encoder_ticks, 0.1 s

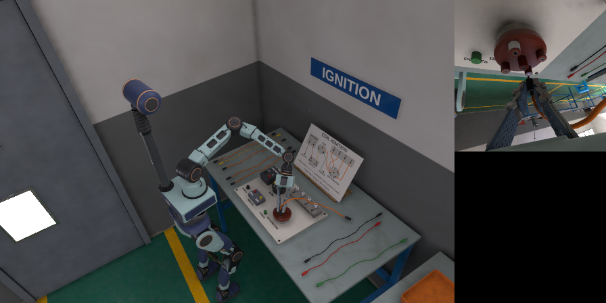R joints -12 75 -66 92 24 63 98, 336 -365 121, -60 -38 -71, 52 -85 1, 14. Torso joints 397. Base. Camera -427 -1193 1518, 39 66 -65, 79 -60 -14
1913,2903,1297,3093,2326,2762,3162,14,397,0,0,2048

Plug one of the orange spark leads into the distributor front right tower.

1911,2919,1296,3085,2323,2762,3174,0,397,0,0,2048
